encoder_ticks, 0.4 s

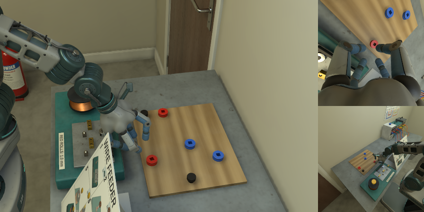R joints -67 79 1 131 -2 22 76, 510 82 102, 43 -6 -90, 4 -100 8, 44, tips 0 -32 157, 31 0 158, 0 32 158, -31 0 158. Torso joints 583. Base. Camera 397 -698 959, 17 72 -67, 98 -21 2
1288,2945,2064,3541,2024,2296,2908,44,0,-32,157,31,0,158,0,32,158,-31,0,158,583,0,0,2048

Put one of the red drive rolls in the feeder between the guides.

1327,2906,2174,3419,2030,2381,2785,44,0,-32,158,31,0,158,0,32,158,-31,0,158,583,0,0,2048
